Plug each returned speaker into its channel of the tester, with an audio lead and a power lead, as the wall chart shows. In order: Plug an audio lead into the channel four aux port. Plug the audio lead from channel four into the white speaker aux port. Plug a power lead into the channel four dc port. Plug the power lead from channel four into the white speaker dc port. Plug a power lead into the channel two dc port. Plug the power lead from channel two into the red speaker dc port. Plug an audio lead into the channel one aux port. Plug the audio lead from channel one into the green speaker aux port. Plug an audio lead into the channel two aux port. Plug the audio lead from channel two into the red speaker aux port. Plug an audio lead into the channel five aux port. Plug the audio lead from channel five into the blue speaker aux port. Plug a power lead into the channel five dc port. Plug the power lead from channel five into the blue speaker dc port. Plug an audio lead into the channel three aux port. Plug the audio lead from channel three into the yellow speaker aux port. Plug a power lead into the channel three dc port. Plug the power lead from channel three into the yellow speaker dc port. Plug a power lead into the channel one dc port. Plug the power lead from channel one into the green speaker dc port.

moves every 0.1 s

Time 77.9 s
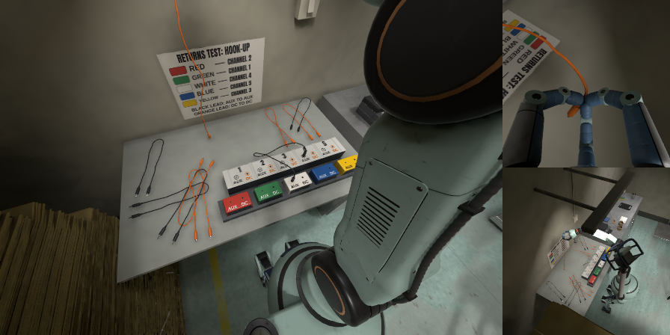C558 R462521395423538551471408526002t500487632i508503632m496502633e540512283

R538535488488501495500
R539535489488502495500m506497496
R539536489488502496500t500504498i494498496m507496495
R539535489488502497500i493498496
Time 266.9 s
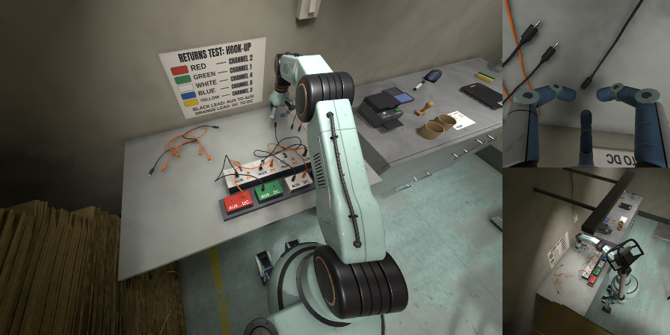C558 R536646418500600500400500502034t500475633i522512633m478512633e542561335

R496520490t500503500i495498500m504498500
R496522489t500503500
R497522490t500503500
R498520492t500502498i494496496m506497497
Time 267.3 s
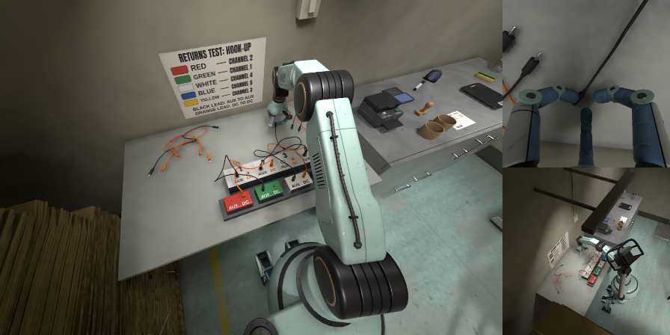C558 R534657413500600500400500502025t500479633i517510633m482510633e541560334

R498517495t500501500i500499500m501499500
R499514498i501500500
R500511499m498501501
R500508500
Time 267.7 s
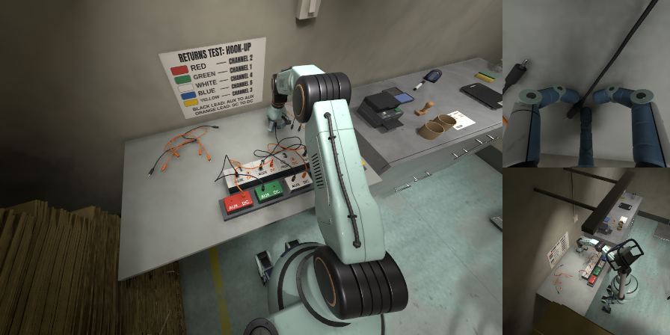C558 R534662413500600500400500502023t500480632i517510632m483510632e541562335

hold
hold
Rt500503501i498499501m502499501
Rt500505501i497498501m503498501
hold
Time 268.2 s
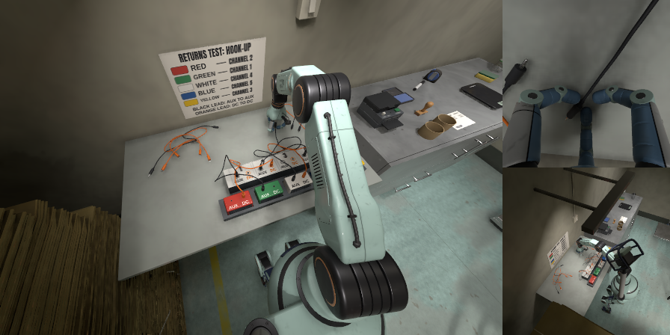C558 R534662413500600501400500502019t500483632i515509632m485509632e541562335

R500504499t500504501i496498501m504498501
Rt500503501i496498501m504498501
Rt500503501
Rt500498500i496498500m499500500
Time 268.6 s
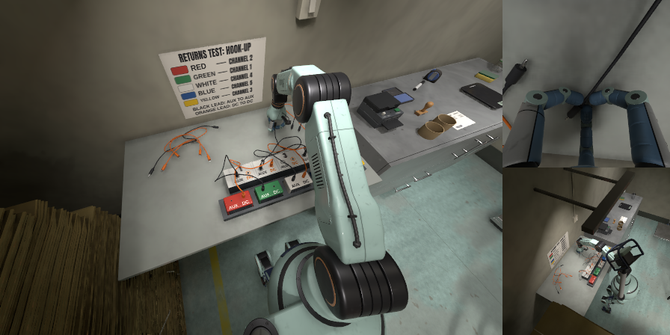C558 R534662413500600501400500502011t500487633i511507632m488507633e541562335

Ri496497500
Ri496497500
Ri497498501
Ri497498501
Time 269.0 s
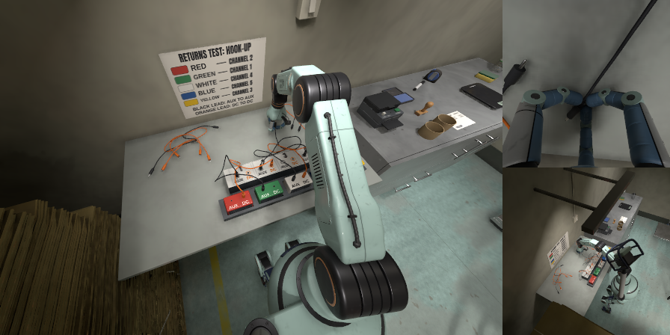C558 R534662413500600501400500502009t500485632i507504632m487507632e541562335

Ri497498501
Ri497498501
Ri497498501
Ri496498501
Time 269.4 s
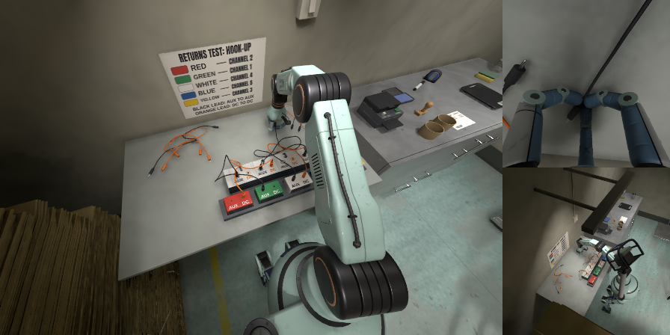C558 R534662413500600501400500502007t500485632i505503632m487507632e541562335

hold
Rt500502500i498499499m502499499
Rt500508496i491495492m510494493
Rt500514491i485491484m518490486
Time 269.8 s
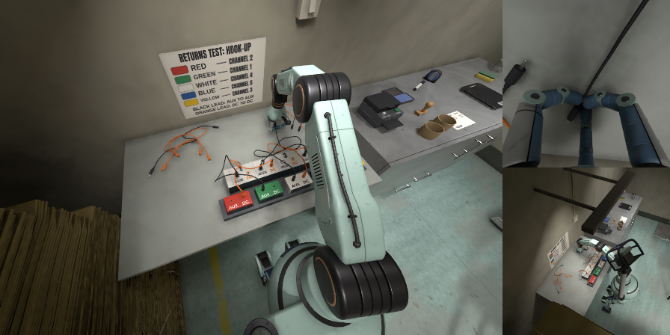C558 R534662413500600501400500502004t500486631i502502631m489506631e541562335

Rt500516490i482489481m519489484
hold
hold
Ri481489482
hold
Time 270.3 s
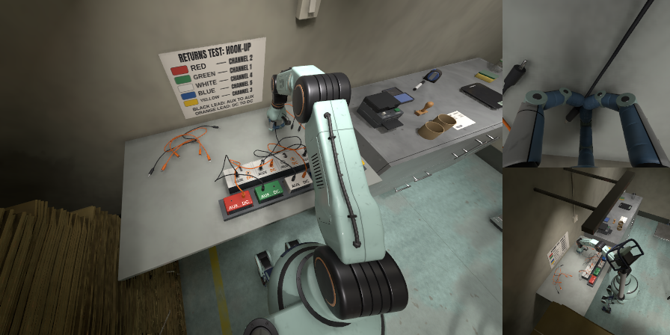C558 R534662413500600501400500502000t500488631i502502631m492504630e541562335

hold
Rt500514490m517491485
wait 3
R500500500
R500497500
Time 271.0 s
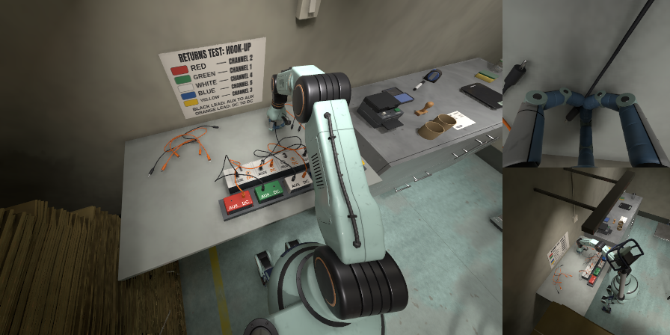C558 R534662412500600500400500502000t500488631i502502631m492504630e541562335

R500493500t500514491m516491486
R500489500t500511494i485491488m512493491
R500486500
R500484500t500511493
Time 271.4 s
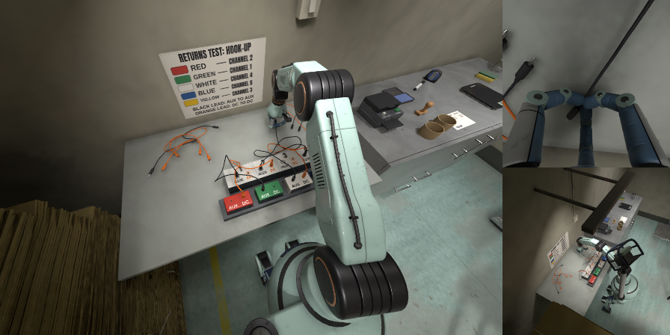C558 R534657412500600500400500502000t500488632i502502632m492505631e541560334

R500484500i485490486m513493489
R500484500t500512492
R500489501
R500496500
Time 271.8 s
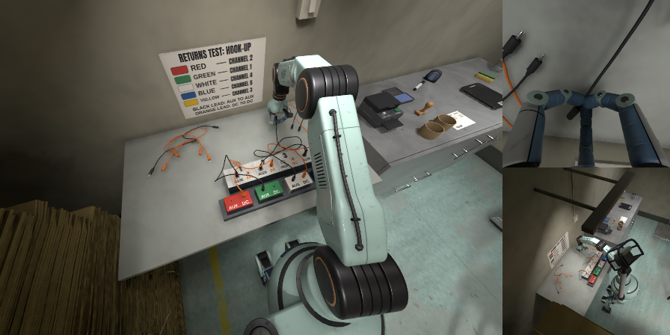C558 R534651413500600500400500502000t500488632i502502632m492505631e541557332

hold
hold
R500489500
R500477500t500514490i482488482m516491486
R500467500t500515489i481488481m517490485
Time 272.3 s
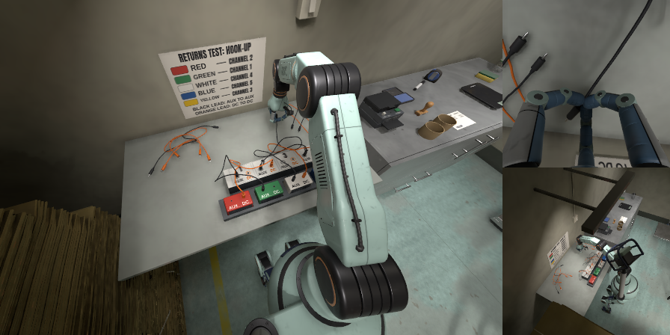C558 R534648412500600500400500502000t500488632i502502632m492505631e541555331

R500461500
R500455501
R500452500m517490484
R500450500
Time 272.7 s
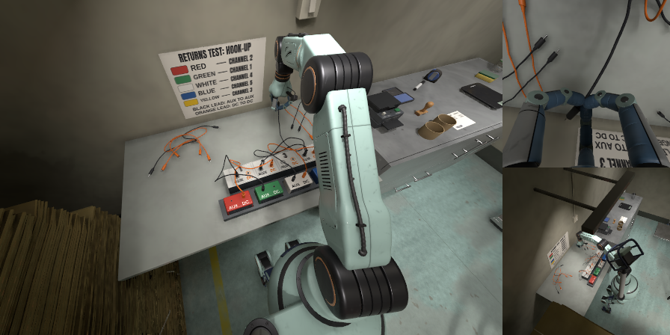C558 R534631413500600501400500502000t500489632i502502632m492504631e542549328

R500450500t500517487i478487477m520489481
R501454500t500519485i477486474m522488478
R501460500t500520483i475485470m523487475
R500467501
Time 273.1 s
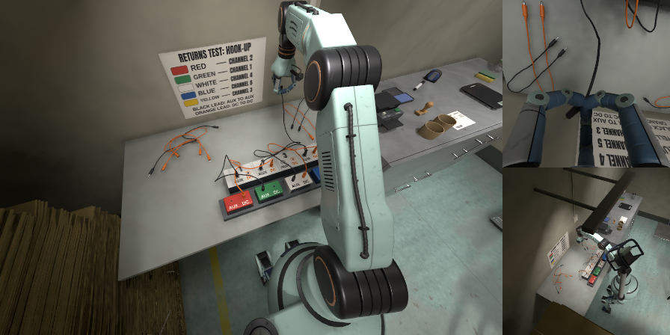C558 R534608412500600501400500502000t500490632i502501632m492504631e542546326

R500474500t500519484i475485471m524487475
R500485500
Rt500516487i478487476m521489480
Rt500514489i480488481m518490484
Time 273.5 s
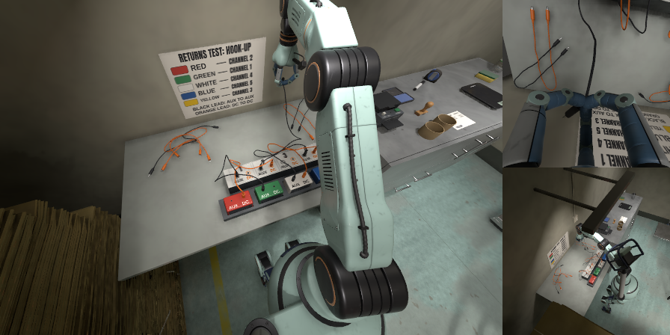C558 R534601412500600500400500502000t500490632i501501632m492504631e542547326

hold
hold
Ri480488480
B493500500
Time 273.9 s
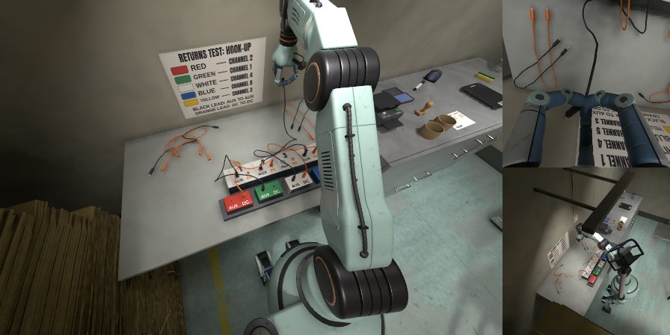C558 R534601412500600500400500502000t500490632i501501632m492504632e542547327

B480499500
R501498497500501500500 B465498500
R502496495 B453498500
B444497500
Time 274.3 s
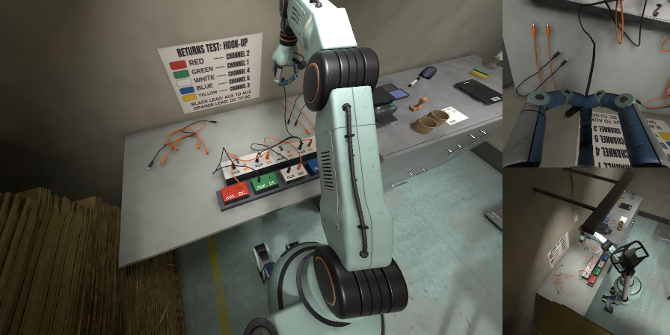C558 R534601412500600500400500502000t500490632i501501632m492504632e543547323

B440497500
B442497500
B448498500
B458498500
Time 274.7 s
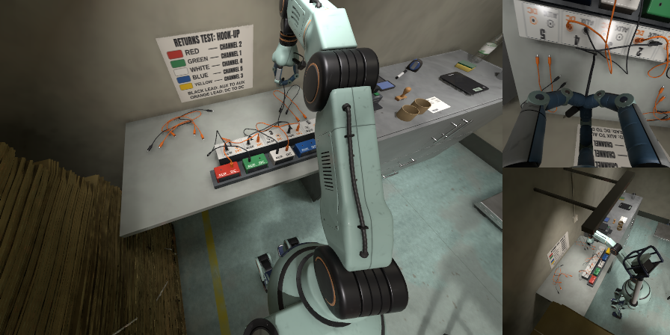C557 R534600413500600500400500502000t500490632i501501632m492504632e543547325

B471498500
B486499500
hold
hold
